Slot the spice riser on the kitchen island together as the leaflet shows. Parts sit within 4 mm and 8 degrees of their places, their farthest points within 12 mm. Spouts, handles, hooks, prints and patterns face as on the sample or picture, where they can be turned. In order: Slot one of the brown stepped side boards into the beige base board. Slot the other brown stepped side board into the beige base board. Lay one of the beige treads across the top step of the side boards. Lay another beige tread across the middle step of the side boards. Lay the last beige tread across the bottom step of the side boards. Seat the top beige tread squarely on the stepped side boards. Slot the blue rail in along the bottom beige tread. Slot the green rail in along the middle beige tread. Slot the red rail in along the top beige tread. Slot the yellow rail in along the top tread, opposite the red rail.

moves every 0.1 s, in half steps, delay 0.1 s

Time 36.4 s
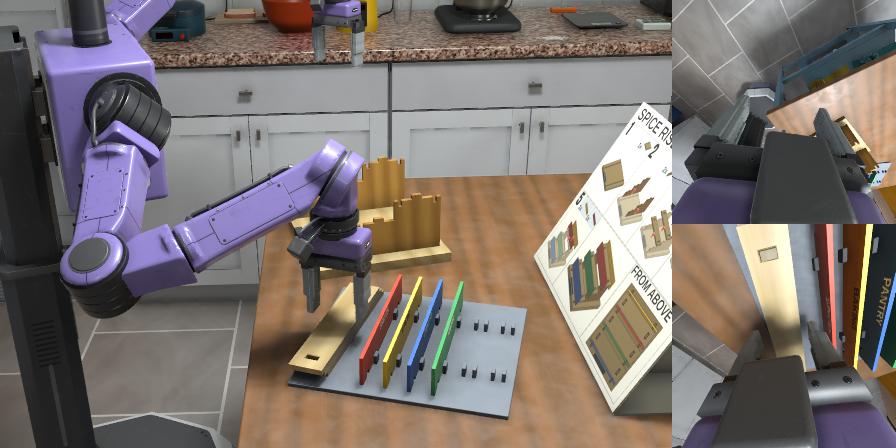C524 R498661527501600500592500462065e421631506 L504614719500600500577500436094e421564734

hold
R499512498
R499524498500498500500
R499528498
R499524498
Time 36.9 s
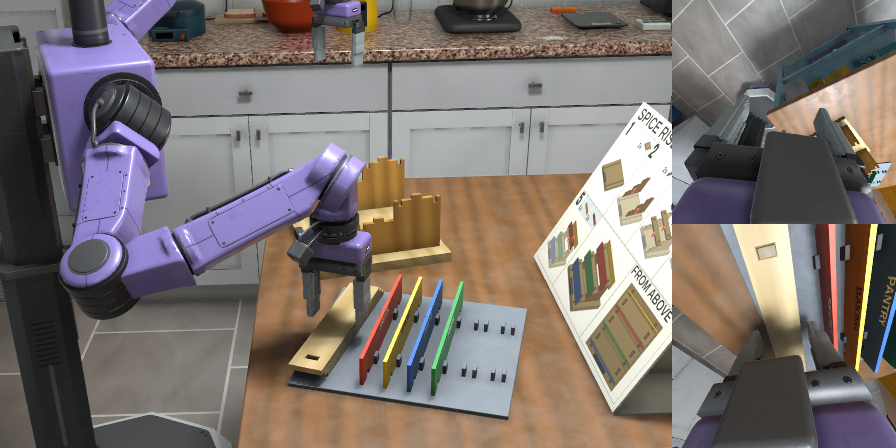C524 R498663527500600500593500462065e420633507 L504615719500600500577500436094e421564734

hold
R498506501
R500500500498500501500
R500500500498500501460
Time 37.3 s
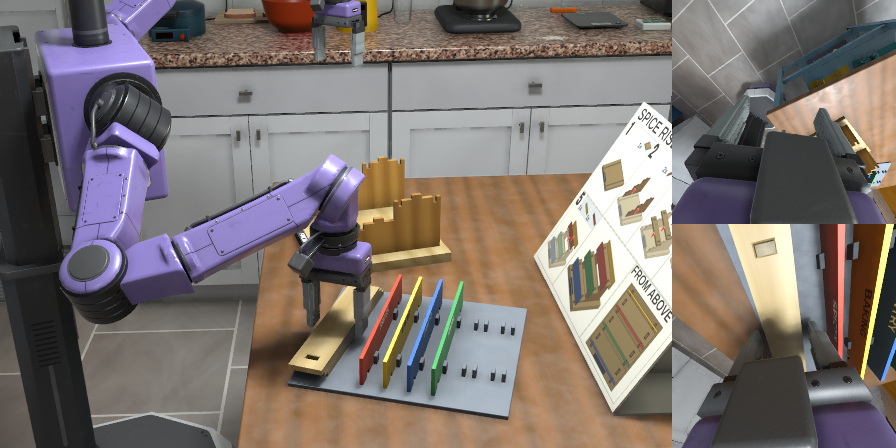C524 R498666527500600500593500462065e419634508 L504614719500600500577500436094e421564734

R500500500500500500460
R500500500500500500460
R500500500500500500490
R500498500500500500490
R500490500500500500490
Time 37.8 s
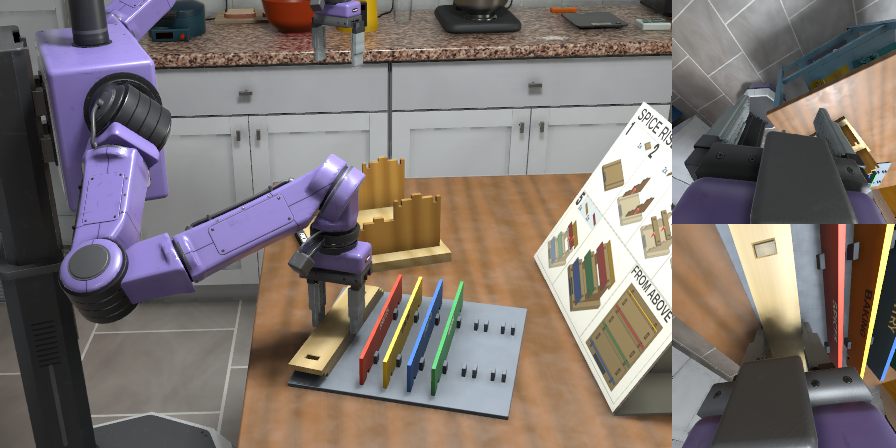C524 R498666527500600499593500462048e420634508 L504615719500600500577500436094e421564734

R498480501
R498474501
R498474501
R500482500
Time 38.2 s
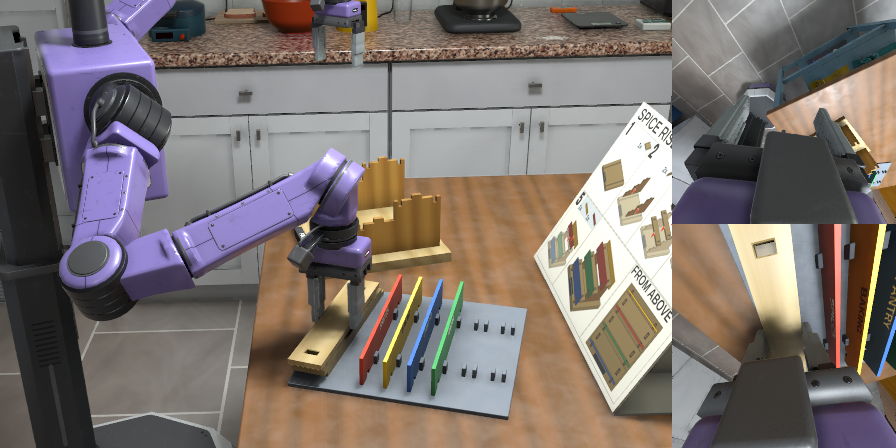C524 R498662527500600499593499462048e420631506 L504615719500600500577500436094e421564734

hold
hold
hold
R504476511e513488494
R508456527
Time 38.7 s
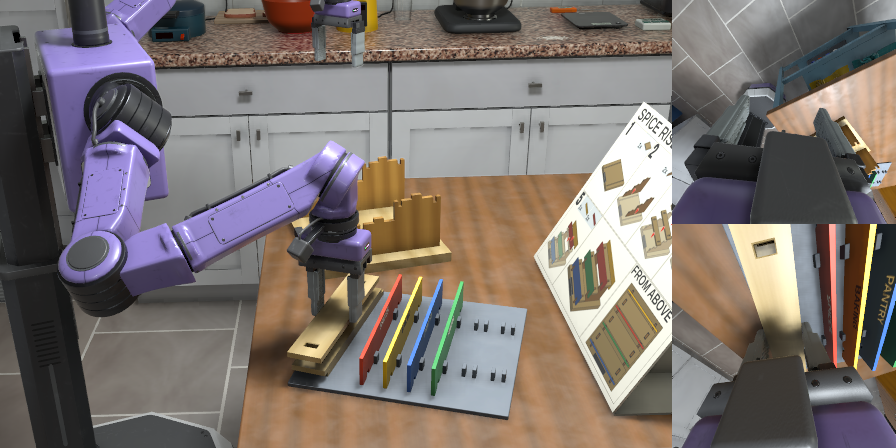C524 R498661527500600499593500462048e421630506 L504615719500600500577500436094e421564734

R519440555500496500500
R528442584501492502500
R535448607501482502500
R539456615500476500500
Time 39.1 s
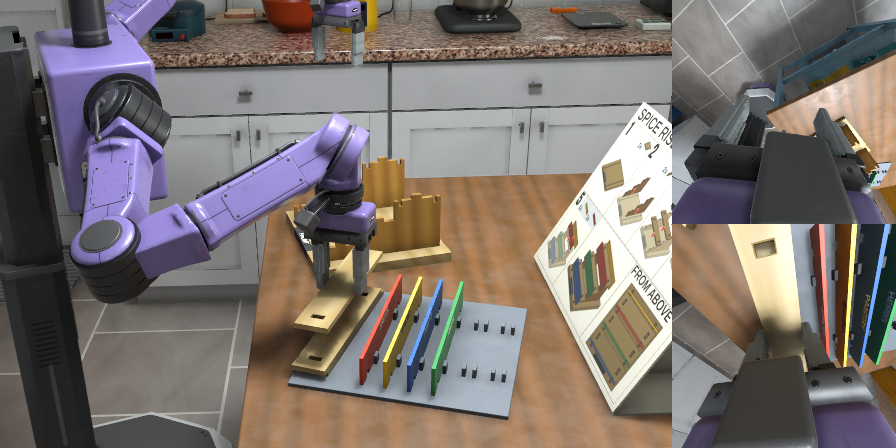C524 R502651538500600499594500465048e432618502 L504614719500600500577500436094e421564734

R541464619502472499500
R541468621502470499500
R540472624502470499500
R542474623501470498500
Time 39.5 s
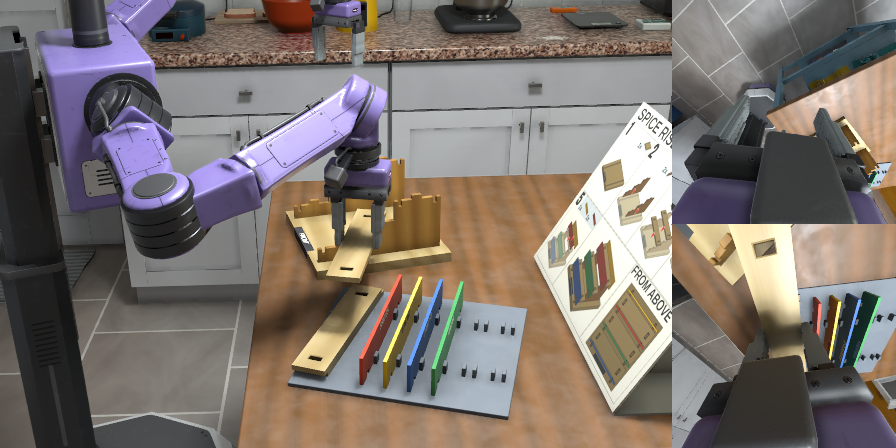C524 R509644560499600499598501483048e451601506 L504614719500600500577500436094e421564734

R542474623503470497500
R542474623503470497500
R542474623501470498500
R542476623501470498500
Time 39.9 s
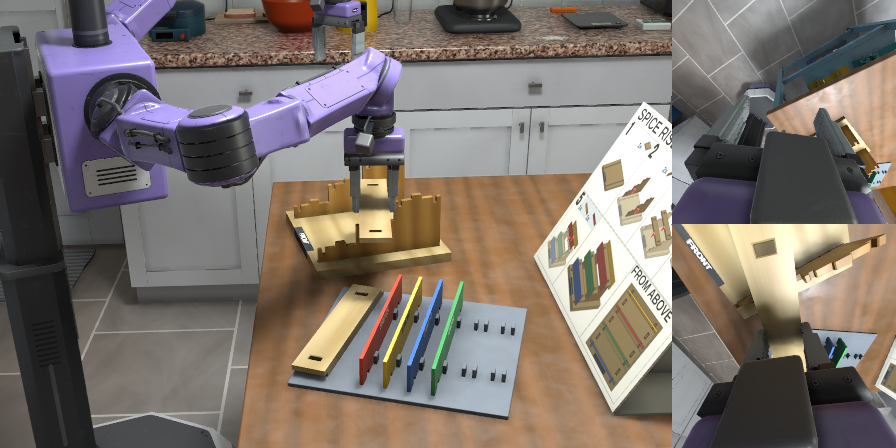C524 R516640582500600499600500501048e467583519 L504615719500600500577500436094e421564734

R544478624502470499500
R542482623502472499500
R540492615502480499500
R535502602501486498500
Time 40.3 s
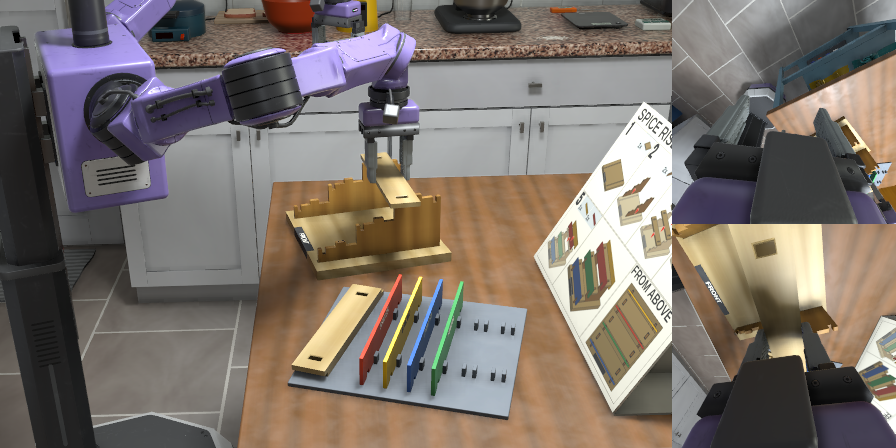C524 R524636605499600499598501519048e479573538 L504615719500600500577500436094e421564734

R526514572
R517520543
R509516516
hold
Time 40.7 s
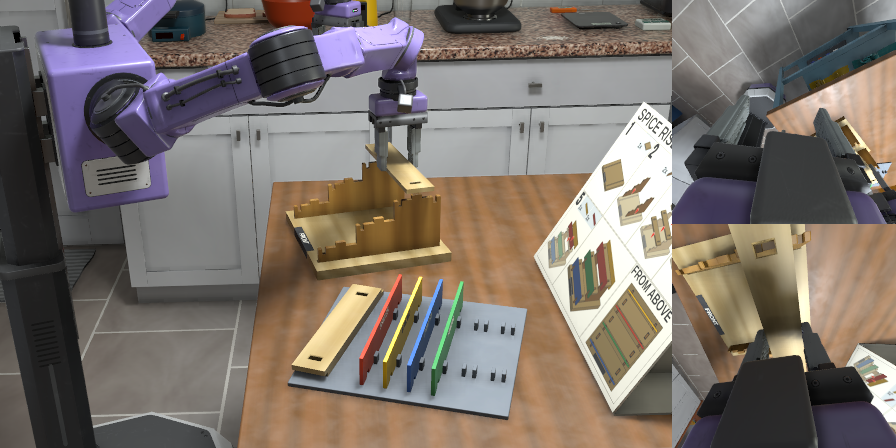C524 R528639617500600499597500523048e484572548 L504615719500600500577500436094e421564734

hold
hold
R500500500
hold
R500504500502500499500e503510495
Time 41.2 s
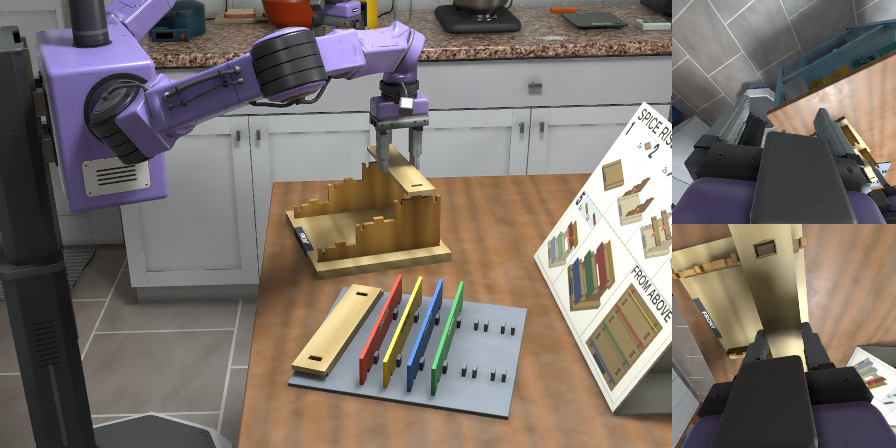C524 R529639618501600499597500523048e484572548 L504615719500600500577500436094e421564734

R498508501
R498510499
R498510501
R500510500
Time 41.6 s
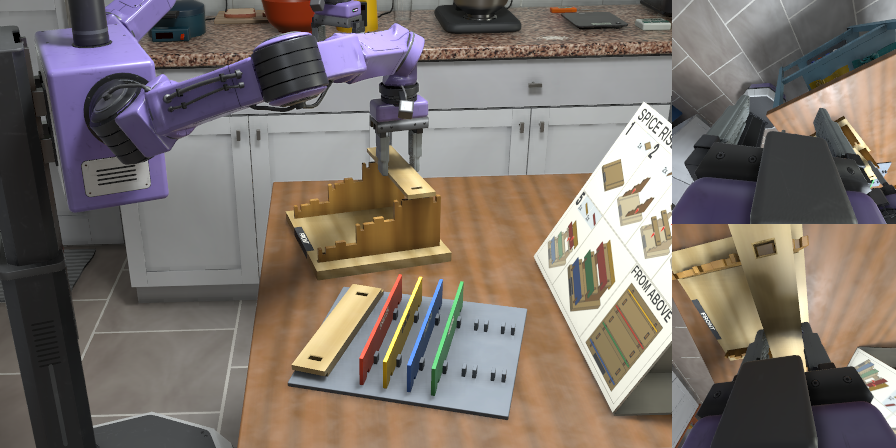C524 R528641617501600500597499523048e484574547 L504615719500600500577500436094e421564734

R500508500
R499504502
R499502502
hold
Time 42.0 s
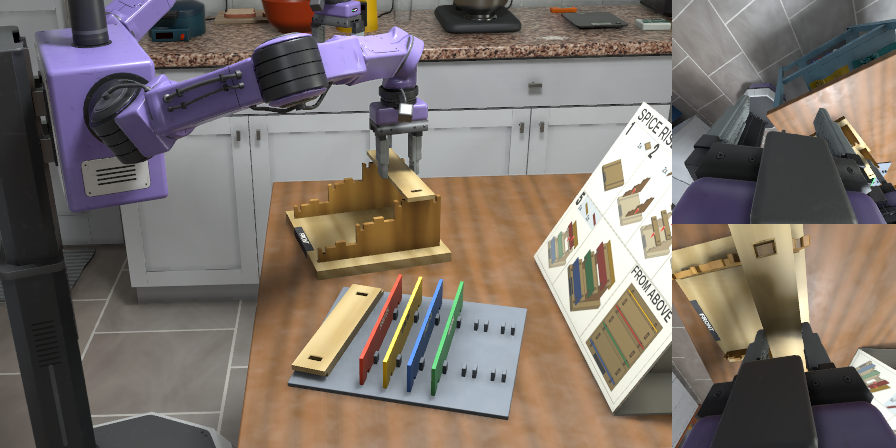C524 R528642617501600500597499523048e484574547 L504614719500600500577500436094e421564734

R500502500
R499502498
R501502496
R499502498
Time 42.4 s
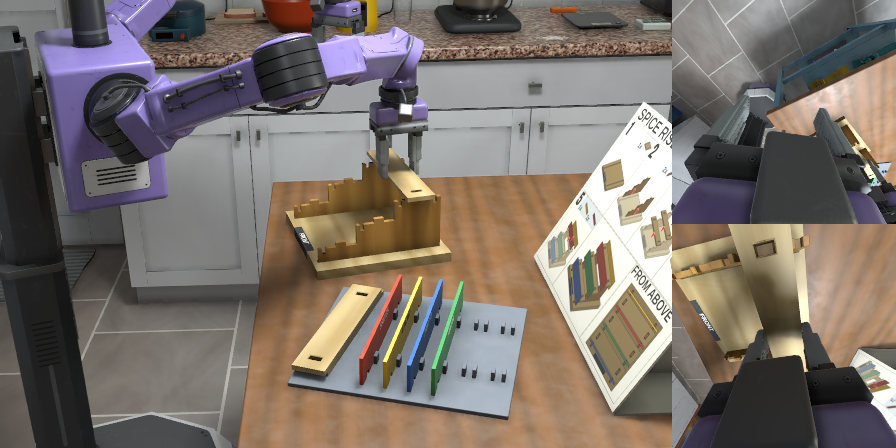C524 R528642617501600500597499523048e484574546 L504615719500600500577500436094e421564734

R500504500
R499512502
R499520502
R501528502
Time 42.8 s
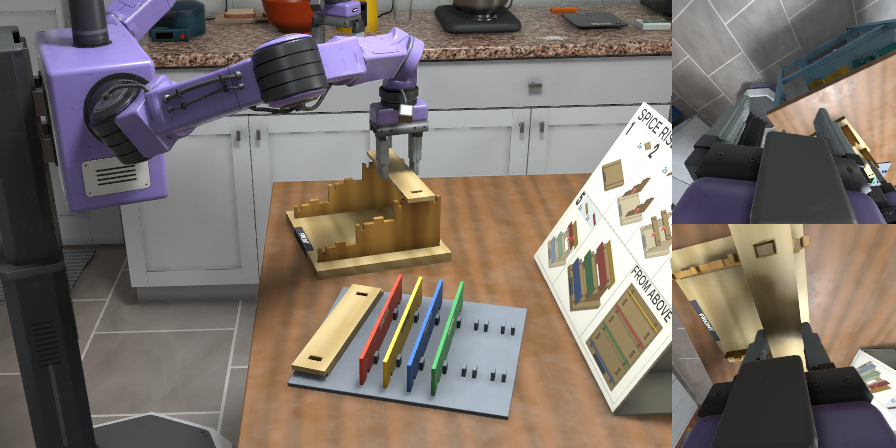C524 R528642617501600500597499523049e484575547 L504614719500600500577500436094e421564734

R500528500
R500526500
hold
R500526500
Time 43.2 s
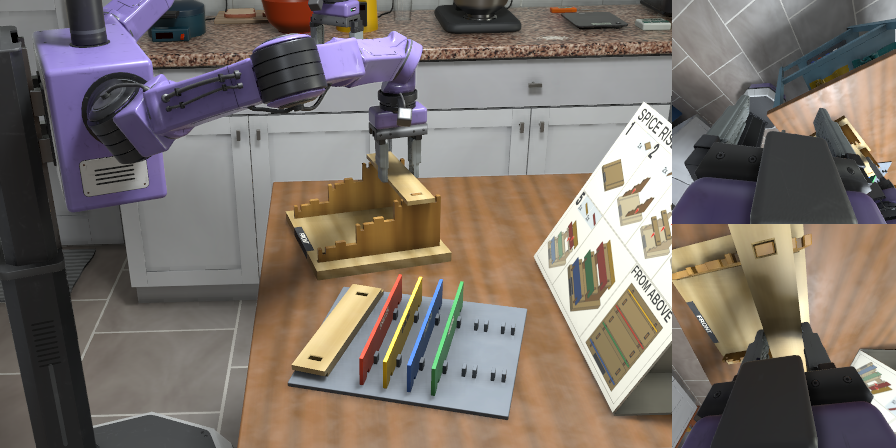C524 R528643618502600500597498523049e484575547 L503614719500600500577500436094e421564734

hold
hold
R500512500
R500502500
R500500500
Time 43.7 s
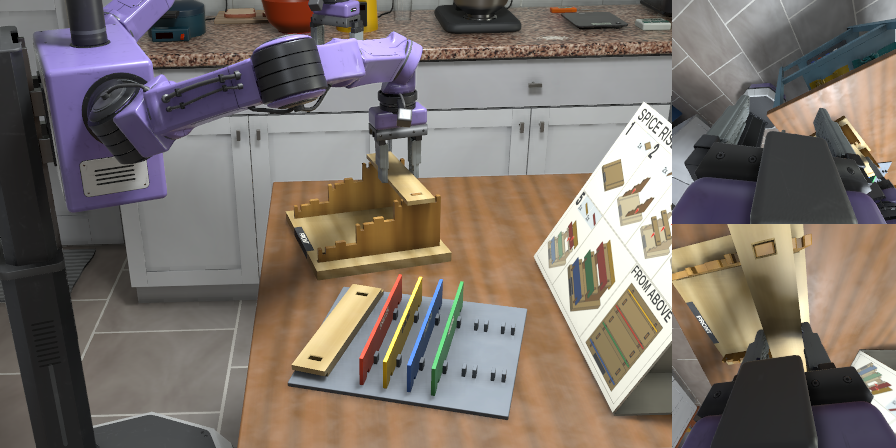C524 R528644618502600500597498523048e484575547 L503614719500600500577500436094e421564734

hold
hold
R500500500499498502516
hold
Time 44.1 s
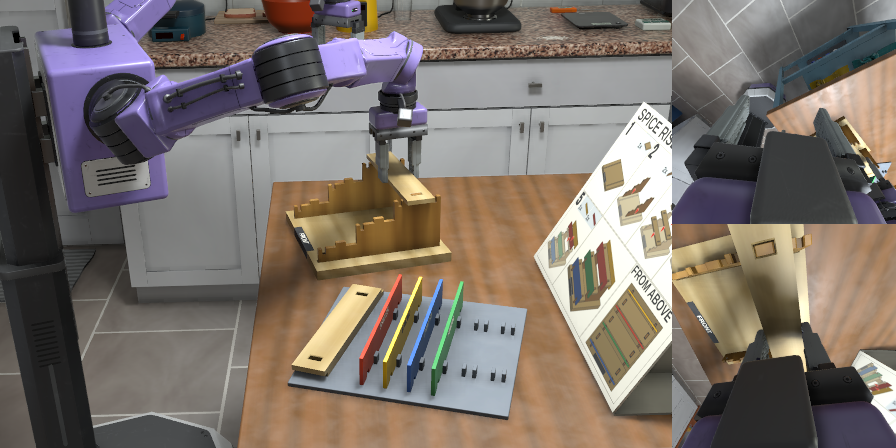C524 R528644618501600500597499524060e484574547 L504614719500600500577500436094e421564734

hold
R500500500500500500500
R500496500
R498478499
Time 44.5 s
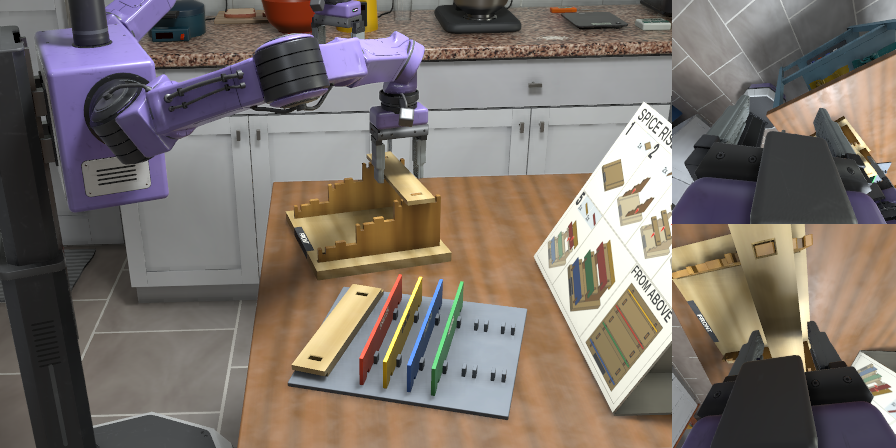C524 R528643618501600500597499524064e484574547 L504614719500600500577500436094e421564734

R496458495e493492490
R490444474
R482444447500502500500
R472462416500506500500
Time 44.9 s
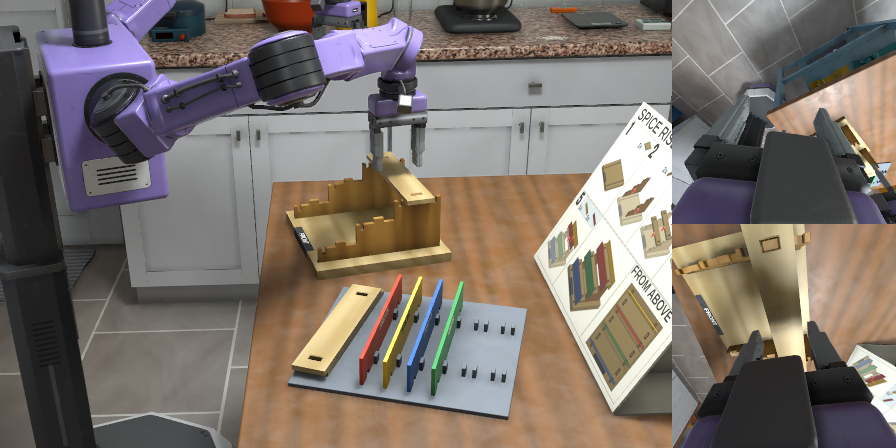C524 R527635613501600500597499524064e481572542 L504615720500600500577500436094e421564734

R467486397500512500500
R464508388501518502500
R463522386501524502500
R462532388499528502500
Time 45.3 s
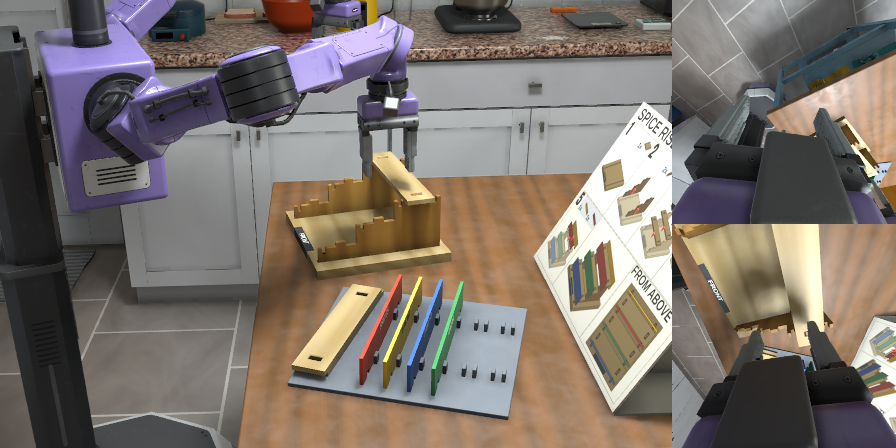C524 R521634594501600501599499514064e471576525 L504614719500600500577500436094e421564734

R462538388498530501500
R462540388498530501500
R462540388498528501500
R462540390499528502500
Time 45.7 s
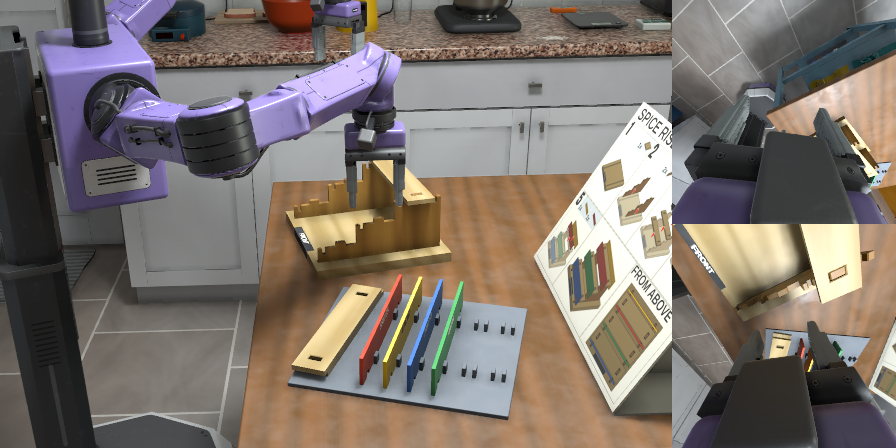C524 R514641573501600501600499495064e458591510 L504615719500600500577500436094e421564734

R462540390499530502500
R462542390499530502500e411612469
R462542390498530501500e406602481
R464544388498530501500e405586489
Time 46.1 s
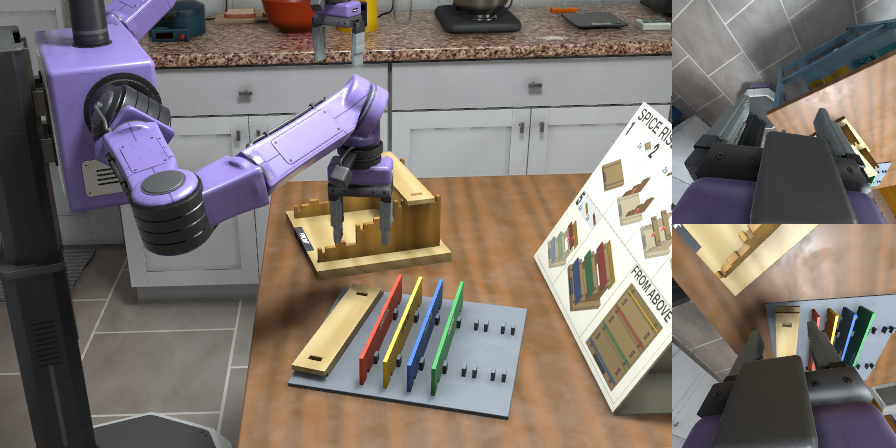C524 R507648554501600501597499477064e442612503 L504615719500600500577500436094e421564734

R464546390498528501500e408576499
R466550395498522501500e416566507
R468554407498516501500e427560514
R477550432e446548514
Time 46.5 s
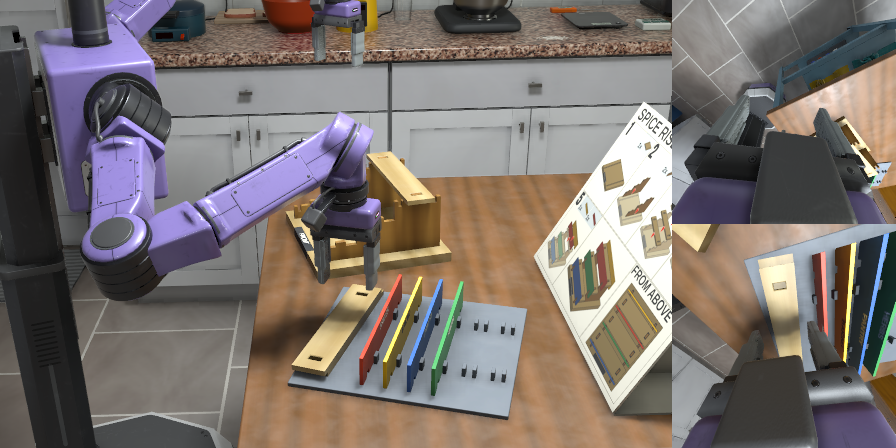C524 R501657535501600501593499463064e426626504 L504614719500600500577500436094e421564734

R485544457e467536514
R494526481e486520509
hold
R499502498498500501500
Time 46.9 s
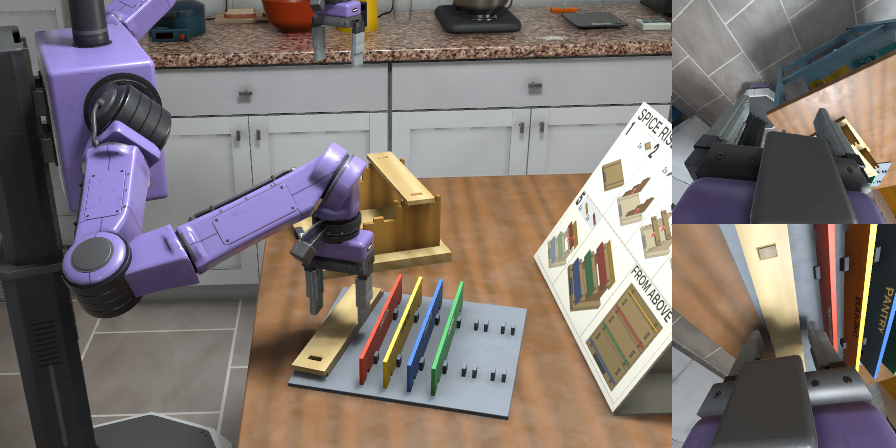C524 R499663529501600501592499462064e421631506 L504615719500600500577500436094e421564734

hold
hold
R498512501
R498524501499500502500
R498528501
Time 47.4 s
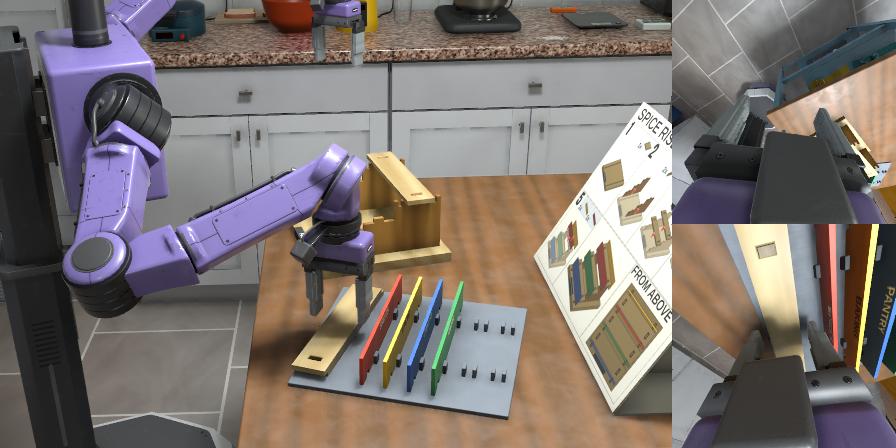C524 R499665529500600500592500462064e421631506 L504614719500600500577500436094e421564734

R500524500
R500514500
R500506500
hold
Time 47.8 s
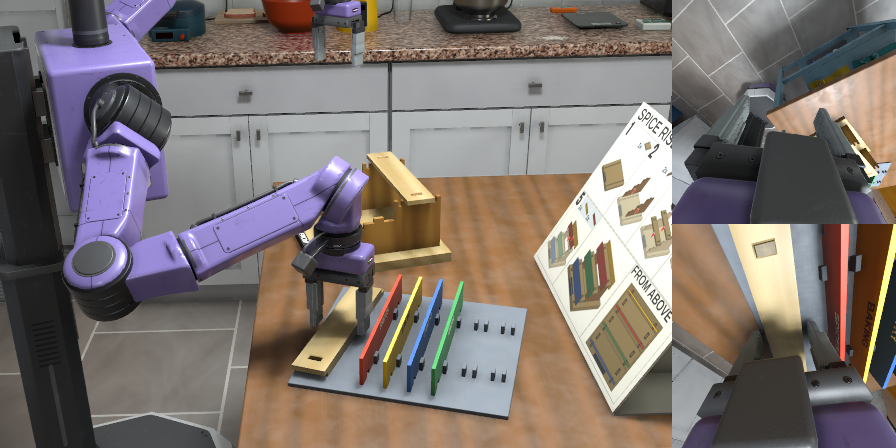C524 R499668529499600499592500462064e421633507 L504615719500600500577500436094e421564734

R500500500500500500460
R500500500500500500460
R500500500500500500460
R500500500500500500490
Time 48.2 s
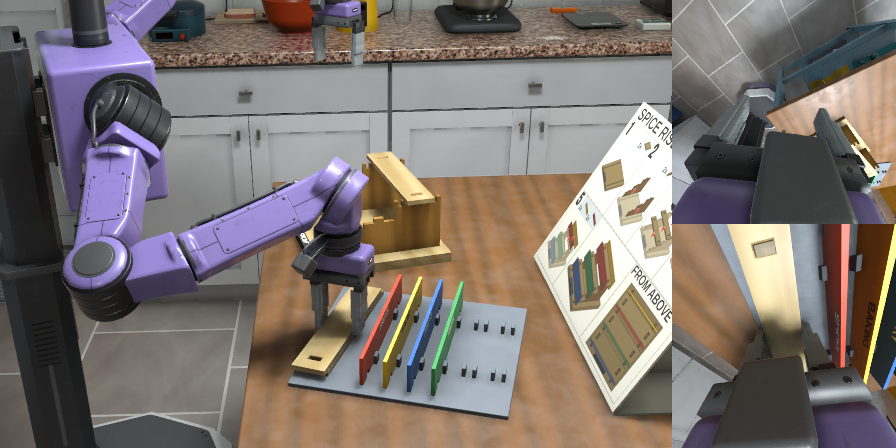C524 R499668529500600499592500462048e421633507 L504615719500600500577500436094e421564734

R500498500500500500490
R500490500500500500490
R500480500
R498474501
R498474501
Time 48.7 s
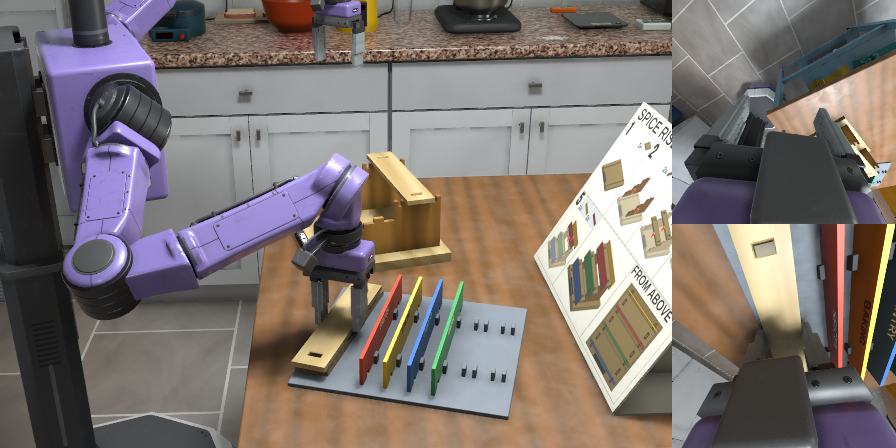C524 R499665529500600499592500462048e421631506 L504615719500600500577500436094e421564734

R500482500
hold
hold
hold
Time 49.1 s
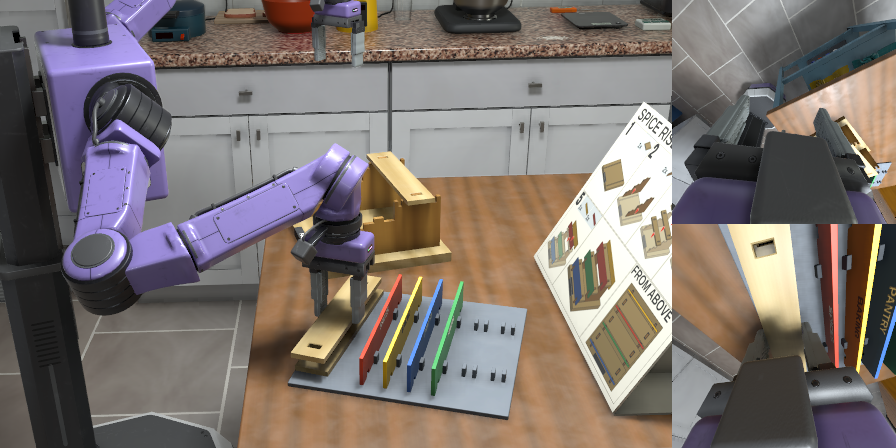C524 R499663529499600499592500462048e422629505 L504615719500600500577500436094e421564734

R500480515e510494497
R504462532500498500500
R509446562500488500500
R514444586500478500500
R516446606500468500500
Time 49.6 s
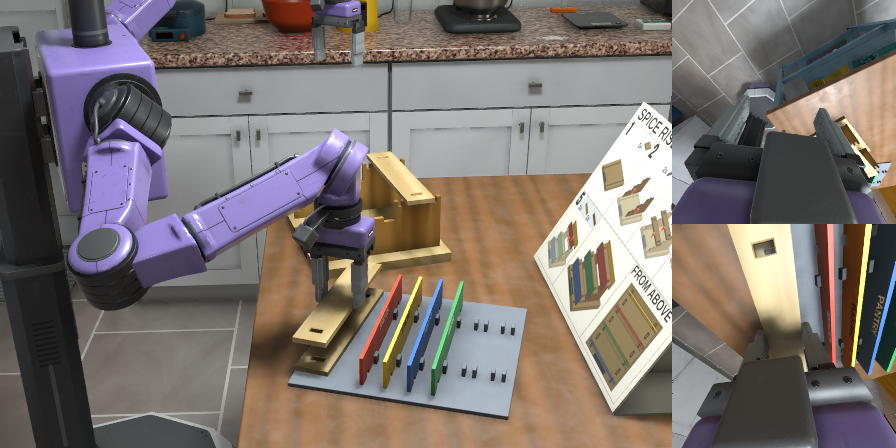C524 R500656536500600499594500466048e428623503 L504614719500600500577500436094e421564734

R516450614502462499500
R517454618502460499500
R517456618502460499500
R518456620502460499500
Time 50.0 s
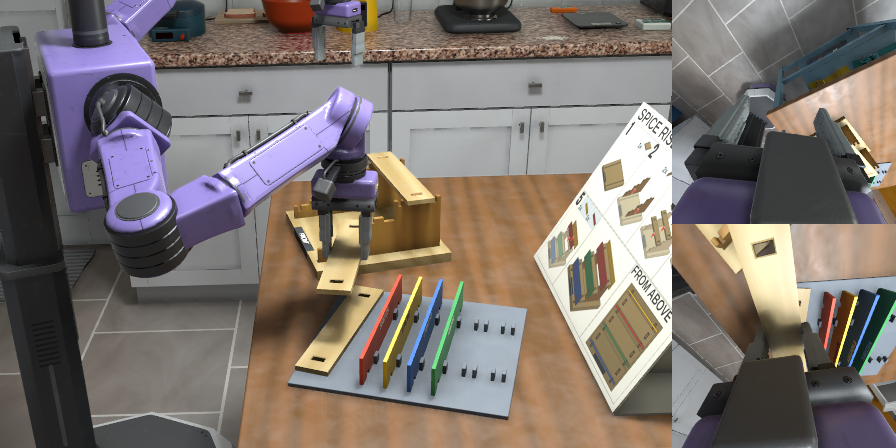C524 R503647557500600499599500488048e444608504 L504615719500600500577500436094e421564734

R516458621502458499500
R518458622502460499500
R518460622502462499500
R519466624502474499500
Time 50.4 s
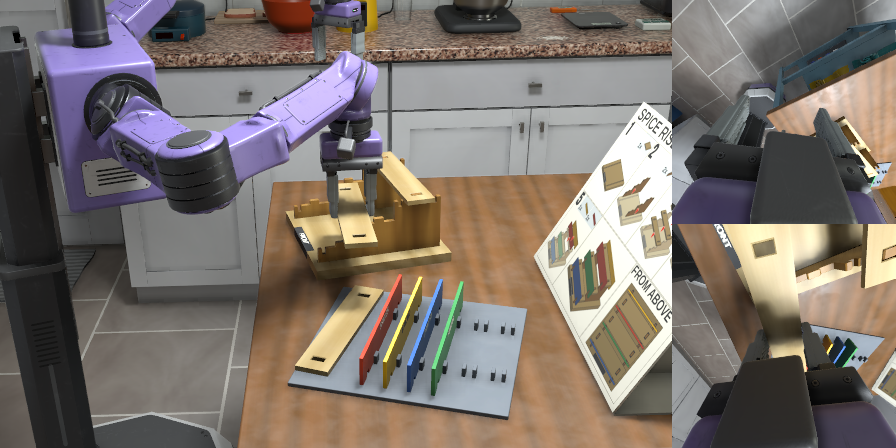C524 R506639579500600499599500514048e461588512 L504614719500600500577500436094e421564734

R519474624502486499500
R519490624
R517512618
R515540596
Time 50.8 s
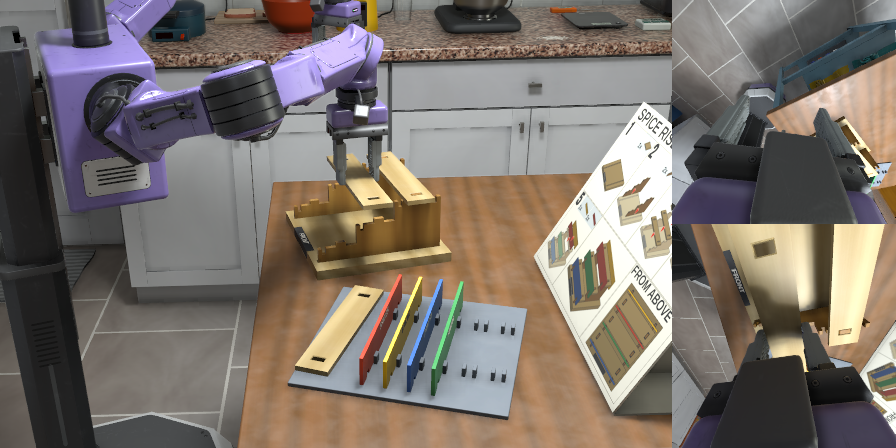C524 R509636601500600498597501523048e474573530 L504615719500600500577500436094e421564734

R512560567
R509562535
R505550515
R503528503
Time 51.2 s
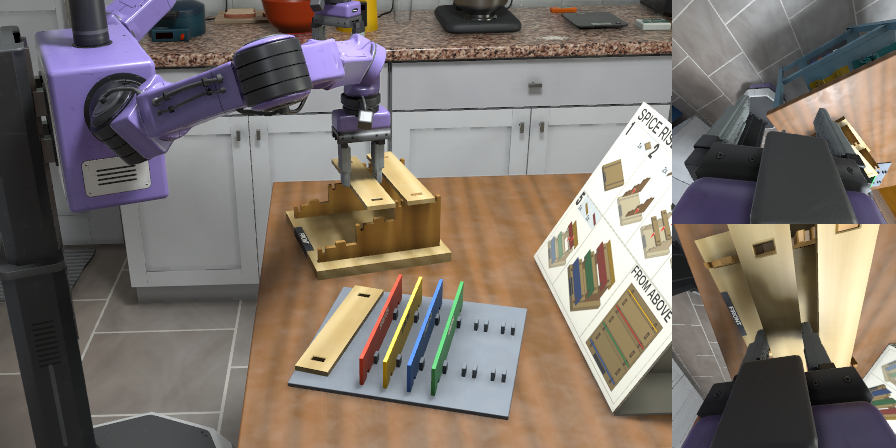C524 R511646613500600499597501523048e480573538 L504615719500600500577500436094e421564734

hold
R500502500
hold
hold
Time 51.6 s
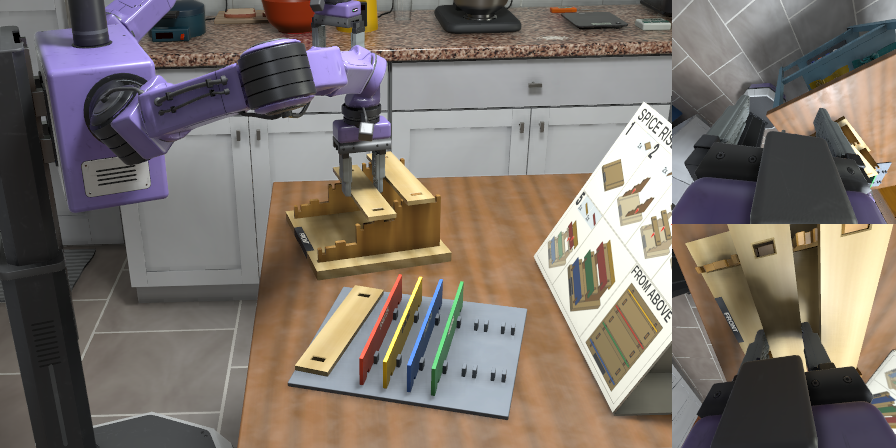C524 R511648613500600499597500523048e480574538 L504615719500600500577500436094e421564734

R502502499
R502506499500498500500
R500508500
R500510500e503512497
R500510500
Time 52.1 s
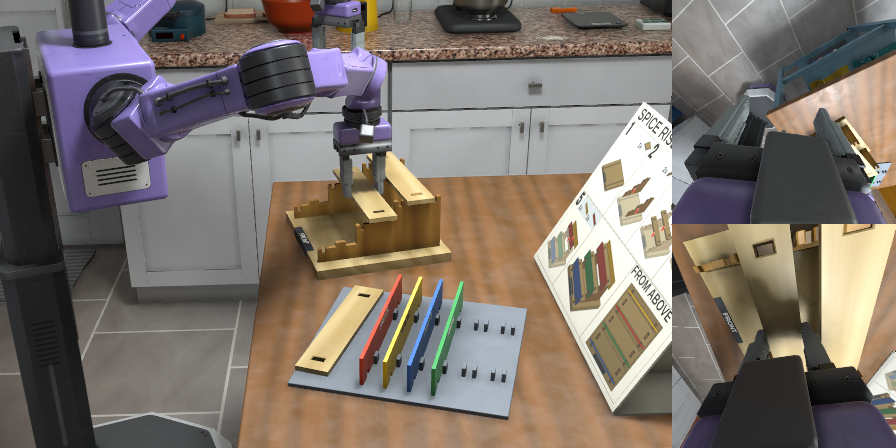C524 R512649613500600499597500523048e480575538 L504615719500600500577500436094e421564734

R499508498
hold
R501500496
R499500498
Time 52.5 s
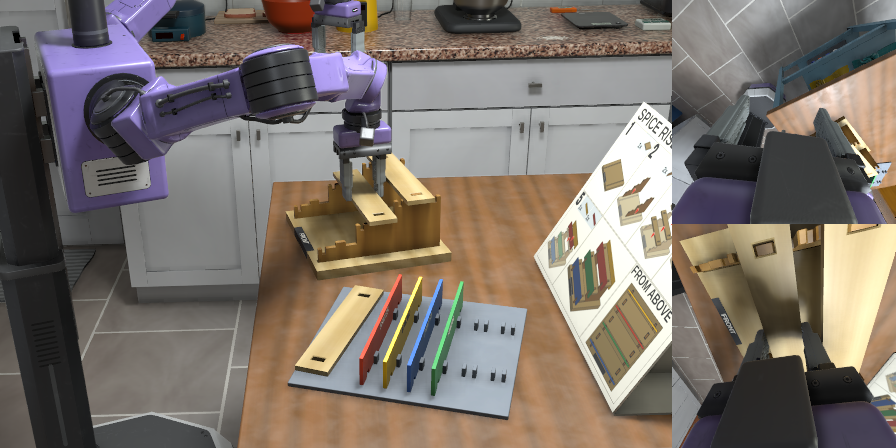C524 R512650613500600499597500523048e480576538 L504615719500600500577500436094e421564734

R500500500
R499500502
R499500504
R499500502
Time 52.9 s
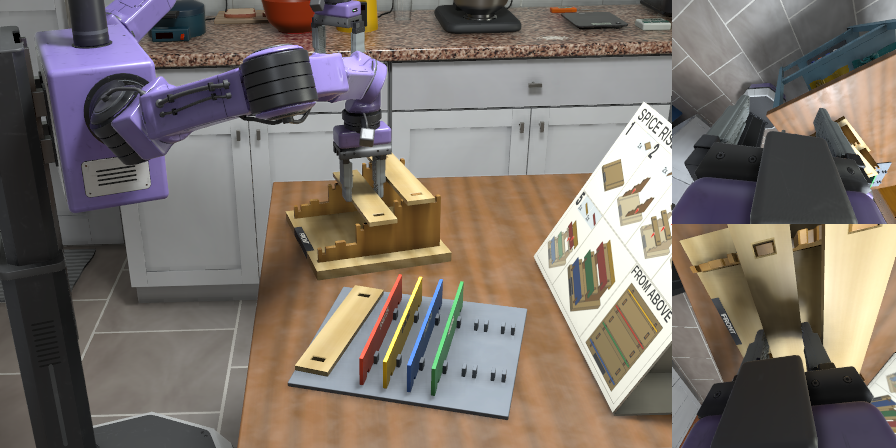C524 R512651613500600499597500524048e481576538 L504614719500600500577500436094e421564734

R500504500
R499510498
R499520498
R500526500
